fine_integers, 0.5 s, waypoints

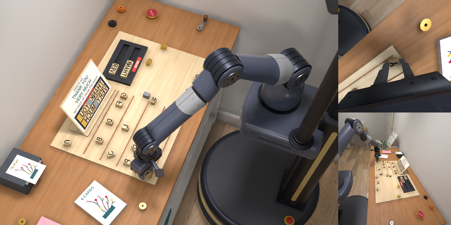R 415 450 36, 0 0 -100, 33 94 0, 36. Base. Camera 114 1168 1617, 17 -52 -84, -93 -36 4
41525,44997,3645,5210,30977,32,3634,0,0,0

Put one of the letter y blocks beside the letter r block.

41545,45048,3249,5207,30966,58,1534,18,-24,-2
